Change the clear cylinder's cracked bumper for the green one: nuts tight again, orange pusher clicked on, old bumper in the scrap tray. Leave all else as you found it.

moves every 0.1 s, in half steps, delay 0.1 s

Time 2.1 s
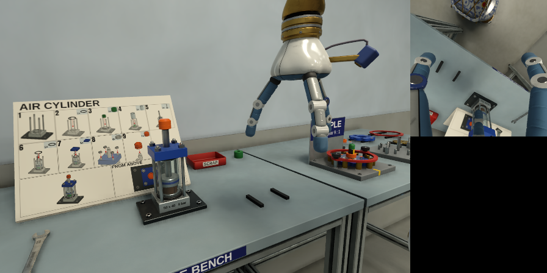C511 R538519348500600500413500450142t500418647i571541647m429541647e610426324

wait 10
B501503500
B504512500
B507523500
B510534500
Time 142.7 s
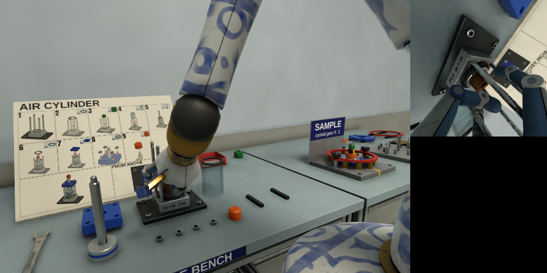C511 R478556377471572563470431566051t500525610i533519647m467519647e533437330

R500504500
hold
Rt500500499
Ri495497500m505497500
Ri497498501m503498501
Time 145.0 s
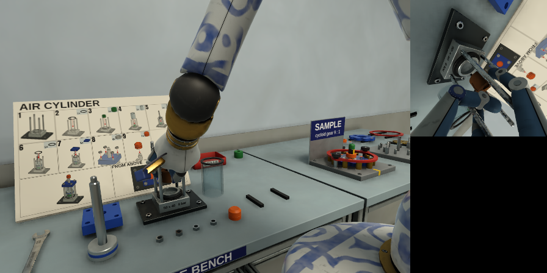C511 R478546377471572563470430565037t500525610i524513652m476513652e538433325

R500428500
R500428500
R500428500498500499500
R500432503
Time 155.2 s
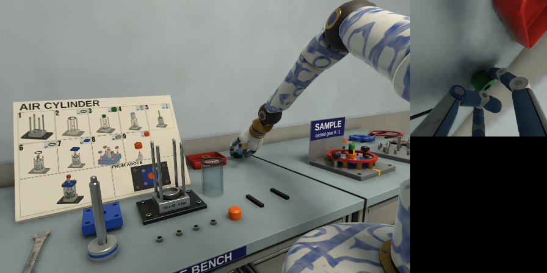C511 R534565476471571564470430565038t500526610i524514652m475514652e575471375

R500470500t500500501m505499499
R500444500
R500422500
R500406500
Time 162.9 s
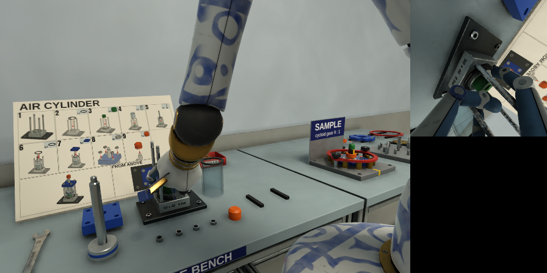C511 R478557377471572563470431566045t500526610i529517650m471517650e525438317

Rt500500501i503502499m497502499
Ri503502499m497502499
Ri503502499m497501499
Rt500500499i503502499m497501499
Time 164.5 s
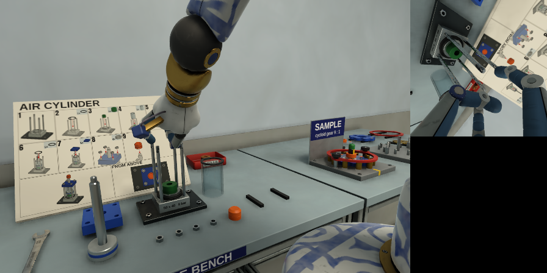C511 R478527377470572563471431566051t500526610i533519647m467518647e548427307

R502482501
Rt500500499
R499498502t500500498
Rt500500499
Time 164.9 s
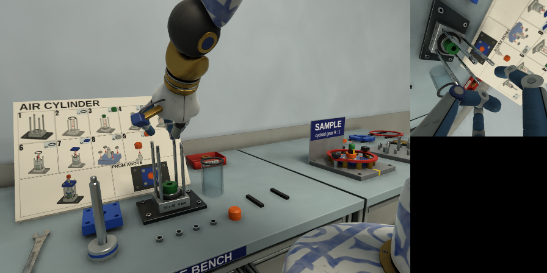C511 R479524377471572563470431566051t500525611i533519647m467518647e551426307

R500500500t500500501
hold
hold
R502488501497500498500t500487516i490494500m510495500
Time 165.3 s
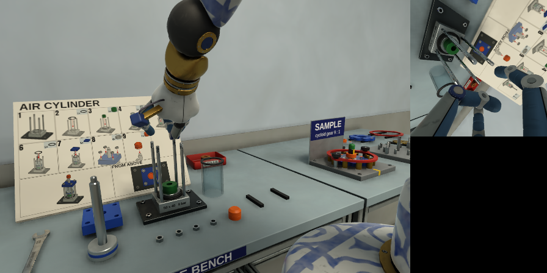C511 R478524377471572563470431566051t500525611i533519647m467518647e551426307

R505478503491500496500t500452534i495497500m505497500
R515470513483502493500t500443532i501501500m499501500
R527470524478500490500t500451518i510506500m490506500
R545478537472500488500t500469504i514508499m486508499
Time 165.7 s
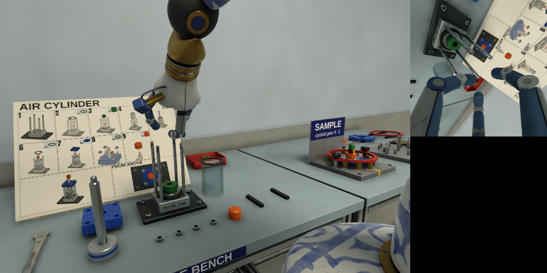C511 R481519379474578557468438571044t500477645i529517647m471517647e554426307

R560490547467500484500t500482500
R565500553465498483500i506504500
R561508552467498484500t500495500
R554520545466498486500
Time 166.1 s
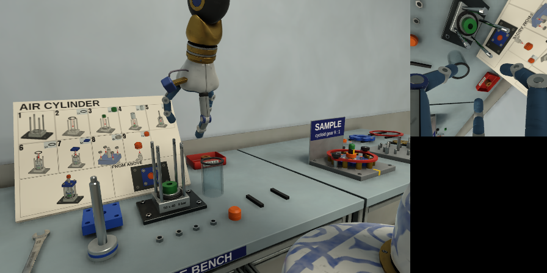C511 R493518388483591537462459583078t500454646i541524646m459524646e555426310

R544532538466500486500
R533546530467500484500
R524558522469500485500e440530561
R512562514473500486500
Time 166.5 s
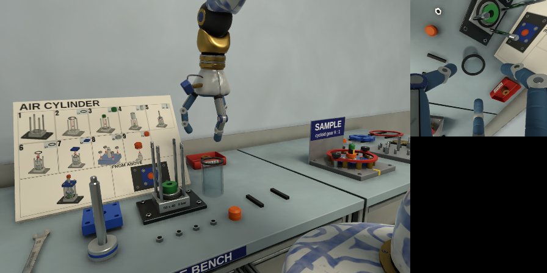C511 R502526395493599514459484590080t500452646i542524647m458524646e546430320

R505558506478500490500
R503546502486500492500
R500530500
R500516500
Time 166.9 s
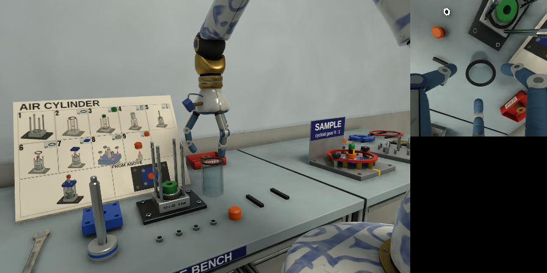C511 R504537396500600500459500591080t500452646i542524647m458524646e537436331

hold
hold
hold
R501510498
R504522498
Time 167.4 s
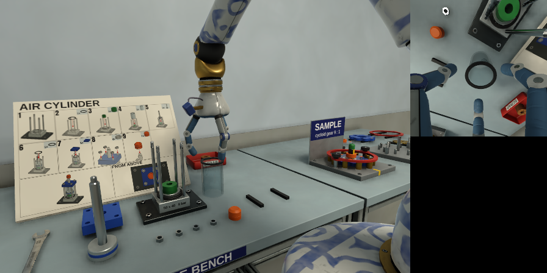C511 R504538396500600500459500591080t500452646i542524647m458524646e536437331

R503536500
R503542500
R503538500
R501526498
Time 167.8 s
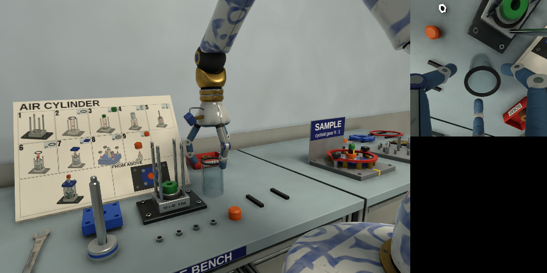C511 R504545395500600500459500591080t500452646i542524647m458524646e534438334

R500514500
hold
hold
hold
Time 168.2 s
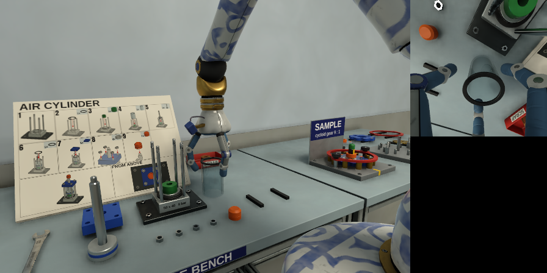C511 R504549395500600500459500591080t500452646i542524647m458524646e533439335

hold
Rt500503500i498498499m503499500
Rt500505500i496497499m504498500
Ri496497500m504498500
Rt500505500i496498500m504497500
Rt500505500i496498500m504498500
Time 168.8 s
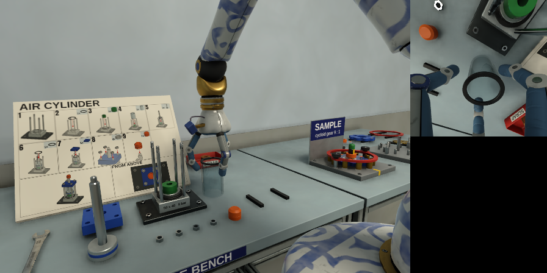C511 R504549395500600500459500591071t500457646i538522646m462522646e533439335

Rt500505500i496498500m504498500
Rt500505500i496498500m504498500
Rt500505500i496498500m504498500
Rt500505500i496498500m504498500
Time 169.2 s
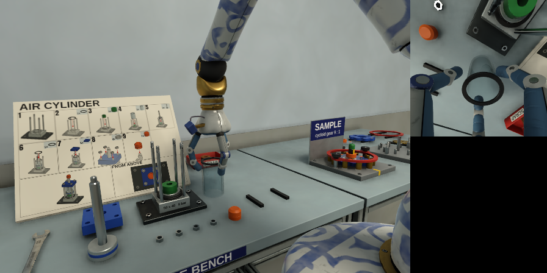C511 R504549395500600500459500591061t500463646i534520646m466520646e533439335

Rt500505500i501500500m499500500
Rt500505500
Rt500504500i501501500m499501500
Rt500504500
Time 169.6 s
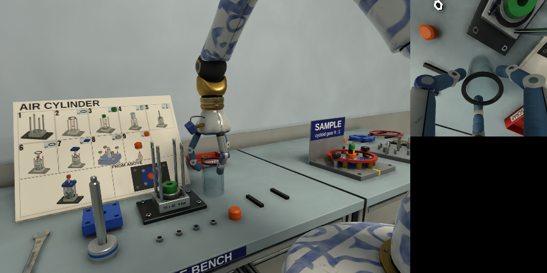C511 R504549395500600500459500591058t500469646i535520646m465520646e533439335

Rt500504500
Rt500504500
Rt500501500i499499500m501499500
Rt500504498i492496498m508495498
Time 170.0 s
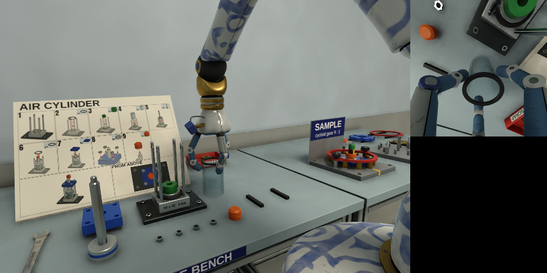C511 R504549395500600500459500591055t500473647i535520647m465520647e533439335

Rt500509496i486492496m515492496
R500496500t500512495i483490495m518490495
R500484500m517491495
R500466500
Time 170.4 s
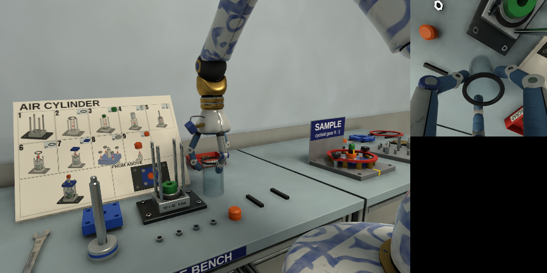C511 R504548395500600500459500591051t500475645i533518646m467518646e533439335

R500442500
R501420498
R501402498
R500392500
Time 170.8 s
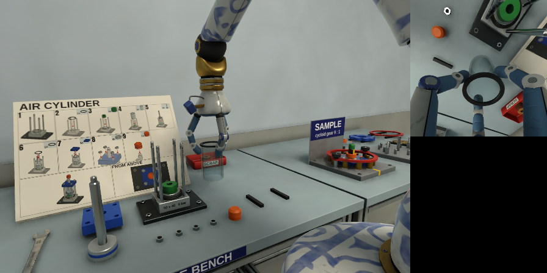C511 R504535395500600501458499591051t500475645i533518646m467518646e537436331

R497390498
R489392492
R466406479
R442426464498498499500
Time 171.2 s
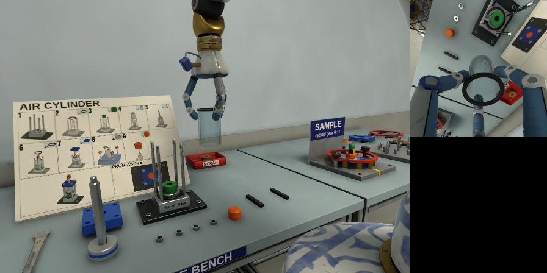C511 R503512394500600501459499591051t500475645i533518646m467518646e542432325

R422456451
R414480445
R417494447
R432498455
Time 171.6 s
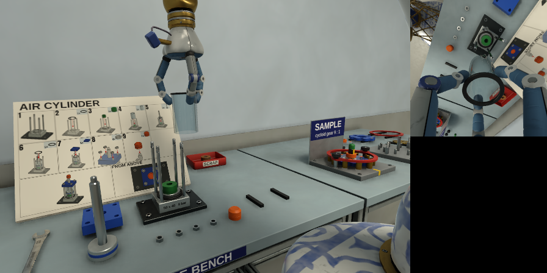C511 R486504384500600500458500591051t500475645i533518646m467518646e540432322

R453504470
R474508482499500502500
R489506492
R497502498
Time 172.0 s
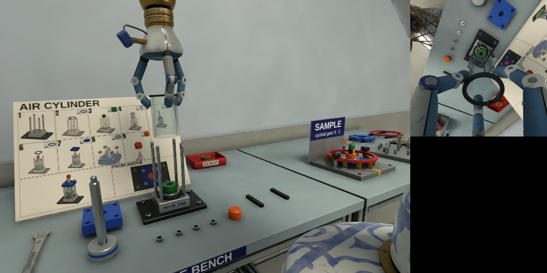C511 R478505378500600500458500591051t500475645i533518646m467518646e536433321

hold
hold
R500512503
R499526504
R500544503
